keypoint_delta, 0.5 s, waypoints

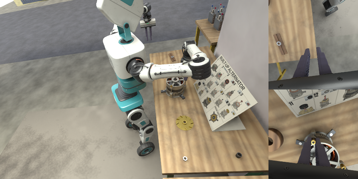R 261 754 804, 0 100 0, -45 0 -90, 12. L 33 641 1252, 0 100 0, -100 0 -1, 20. Base. Camera 887, -12 71 70, 99 16 0

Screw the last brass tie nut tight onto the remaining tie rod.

R501501500505500474494500525 L500500500 B500500500
